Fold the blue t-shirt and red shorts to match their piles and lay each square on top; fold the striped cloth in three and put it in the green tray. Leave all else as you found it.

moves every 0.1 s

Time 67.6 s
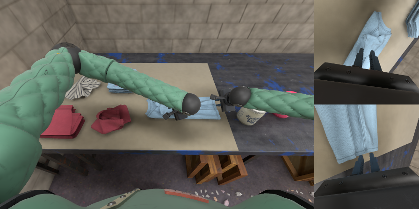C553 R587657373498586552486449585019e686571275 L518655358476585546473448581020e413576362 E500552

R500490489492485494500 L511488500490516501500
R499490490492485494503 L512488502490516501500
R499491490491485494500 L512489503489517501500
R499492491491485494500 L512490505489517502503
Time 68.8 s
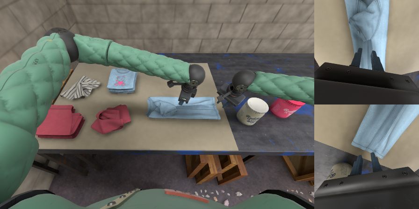C553 R588651365498598519430485570025e685564280 L533646368492598517534486593028e414565364 E500552

R500498498496492497500 L506498510495508500500
R499499498496494497500 L504498508496506500500e507501501
L502498504498504500500e507500501
Le506500501
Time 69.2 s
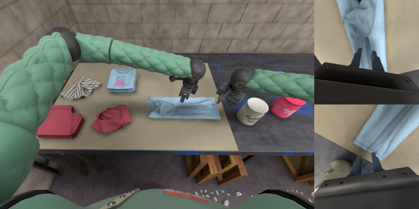C553 R588651365500599514424491564028e684564282 L535646371493599512543492590029e415564364 E500552

L499499499
L499498499500500500500
hold
hold
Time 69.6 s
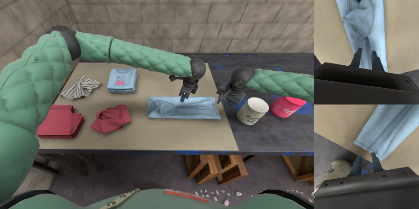C553 R588651365500599514424491565028e684563282 L535646372493599512543492590029e416563364 E500552

hold
R499499498500498500500 L503499503500503500500
R500499497499495500500 L508499508499506500500
R500499496499494500500 L513499512498509501500
R500500496499493501503 L515499514498510501503
